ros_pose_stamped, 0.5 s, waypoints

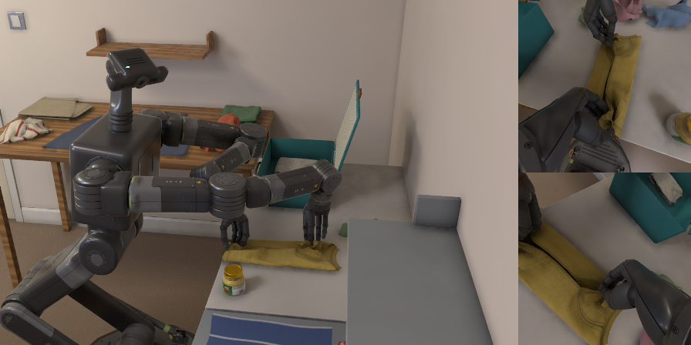R 574 33 46, 0 -42 -91, -22 88 -41, 0, tips 12 52 119, 20 55 125, 4 59 127, -13 50 122, -28 52 109. L 353 -15 37, -1 -53 -85, -75 -56 35, 30, tips 15 -24 124, 21 -69 126, 4 -70 125, -12 -69 121, -28 -72 109. Base. Camera 636 -1375 951, -13 89 -44, 99 15 0
right_pose: {position: {x: 0.5741, y: 0.0333, z: 0.0456}, orientation: {x: 0.110, y: -0.970, z: 0.215, w: 0.025}}
right_gripper: {position: 0.0000}
right_thumb: {thumb_x: 0.0118, thumb_y: 0.0521, thumb_z: 0.1190}
right_index: {index_x: 0.0199, index_y: 0.0553, index_z: 0.1249}
right_middle: {middle_x: 0.0039, middle_y: 0.0591, middle_z: 0.1273}
right_ring: {ring_x: -0.0128, ring_y: 0.0499, ring_z: 0.1219}
right_little: {little_x: -0.0280, little_y: 0.0520, little_z: 0.1093}
left_pose: {position: {x: 0.3530, y: -0.0150, z: 0.0366}, orientation: {x: 0.876, y: -0.397, z: 0.111, w: 0.251}}
left_gripper: {position: 0.0303}
left_thumb: {thumb_x: 0.0147, thumb_y: -0.0243, thumb_z: 0.1242}
left_index: {index_x: 0.0211, index_y: -0.0694, index_z: 0.1255}
left_middle: {middle_x: 0.0038, middle_y: -0.0697, middle_z: 0.1254}
left_ring: {ring_x: -0.0123, ring_y: -0.0695, ring_z: 0.1212}
left_little: {little_x: -0.0276, little_y: -0.0716, little_z: 0.1091}
base: {forward: 0.0000, left: 0.0000, turn_left: 0.000}

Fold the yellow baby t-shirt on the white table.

right_pose: {position: {x: 0.5740, y: 0.0334, z: 0.0456}, orientation: {x: 0.110, y: -0.970, z: 0.215, w: 0.025}}
right_thumb: {thumb_x: 0.0195, thumb_y: 0.0751, thumb_z: 0.1050}
right_index: {index_x: 0.0198, index_y: 0.0349, index_z: 0.1150}
right_middle: {middle_x: 0.0049, middle_y: 0.0429, middle_z: 0.1191}
right_ring: {ring_x: -0.0128, ring_y: 0.0505, ring_z: 0.1219}
right_little: {little_x: -0.0279, little_y: 0.0519, little_z: 0.1093}
left_pose: {position: {x: 0.3518, y: -0.0078, z: 0.0535}, orientation: {x: 0.839, y: -0.515, z: 0.080, w: 0.156}}
left_gripper: {position: 0.0304}
left_thumb: {thumb_x: 0.0148, thumb_y: -0.0239, thumb_z: 0.1244}
left_index: {index_x: 0.0211, index_y: -0.0697, index_z: 0.1257}
left_middle: {middle_x: 0.0039, middle_y: -0.0705, middle_z: 0.1253}
left_ring: {ring_x: -0.0130, ring_y: -0.0697, ring_z: 0.1212}
left_little: {little_x: -0.0275, little_y: -0.0717, little_z: 0.1091}
base: {forward: 0.0000, left: 0.0001, turn_left: 0.000}
